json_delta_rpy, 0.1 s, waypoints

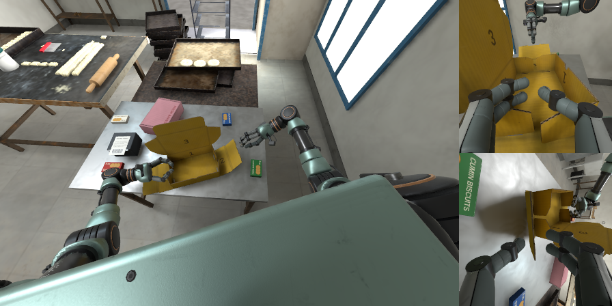R 491 -206 118, 0 81 -59, 0 59 81, 29, tips 0 -24 146, 12 23 147, -12 23 147. L 486 160 77, 0 -99 -16, -99 2 -14, 13, tips 0 12 139, 12 -17 143, -12 -19 144. Base. Camera 118 -19 736, 49 -14 -86, -28 -96 0

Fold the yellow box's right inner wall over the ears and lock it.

{"right": {"position": {"x": -0.2, "y": -0.1, "z": 0.4}, "thumb": {"thumb_x": 0.0, "thumb_y": 0.0, "thumb_z": -0.1}, "index": {"index_x": 0.0, "index_y": 0.4, "index_z": 0.1}, "middle": {"middle_x": 0.0, "middle_y": 0.4, "middle_z": 0.1}}, "left": {"position": {"x": -0.6, "y": -1.9, "z": -4.0}, "rotation": {"roll": -0.2, "pitch": -0.5, "yaw": 0.0}, "grip": 0.24, "thumb": {"thumb_x": 0.0, "thumb_y": 12.3, "thumb_z": 5.8}, "index": {"index_x": 0.0, "index_y": -6.8, "index_z": 3.4}, "middle": {"middle_x": 0.0, "middle_y": -4.7, "middle_z": 2.5}}, "base": {"forward": 0.6, "left": 0.7, "turn_left": 0.0}}
